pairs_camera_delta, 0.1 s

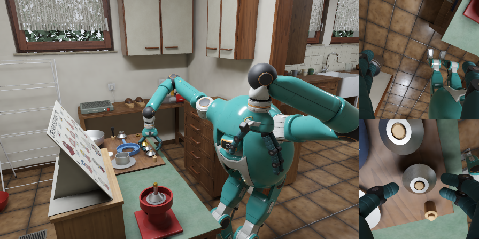R -175 184 1444, 2 95 31, 99 -6 13, 58, tips 0 -38 136, 12 37 137, -12 37 137. L 214 112 688, 1 95 33, -68 -23 70, 126, tips 0 75 145, 12 -74 147, -12 -74 147. Base. Camera 685, -1 -95 -32

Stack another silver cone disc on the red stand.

R: position x=+0 y=+17 z=+5 rotation rx=+0.2 ry=-0.2 rz=+0.4 thumb thumb_x=+0 thumb_y=+0 thumb_z=+0 index index_x=+0 index_y=+0 index_z=+0 middle middle_x=+0 middle_y=+0 middle_z=+0 | L: position x=+0 y=+0 z=+0
